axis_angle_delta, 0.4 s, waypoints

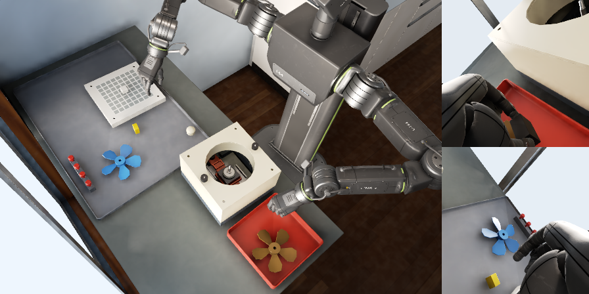R 502 -289 207, 0 0 -100, 97 26 0, 32, tips 13 9 104, 12 69 105, 6 37 62, -8 34 55, -17 33 50. L 460 254 93, -4 -10 -99, -92 39 0, 13, tips 13 -22 104, 12 -57 105, 5 -38 53, -9 -36 47, -18 -35 43. Base. Camera 920 417 1138, -39 -36 -85, -73 68 5

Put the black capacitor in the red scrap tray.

right position: 0.0 0.0 0.0; thumb: 0.0 0.0 0.0; index: 0.0 0.0 0.0; middle: 0.0 0.0 0.0; ring: 0.0 0.0 0.0; little: 0.0 0.0 0.0
left position: -0.1 1.0 -2.4; rotation: -0.17 -0.01 -0.98 0.8; gripper: 0.0; thumb: 0.1 -1.3 -0.3; index: 0.3 1.3 -0.4; middle: 0.0 0.0 0.1; ring: 0.0 0.0 0.0; little: 0.1 0.1 0.0
base: 0.0 0.0 0.0
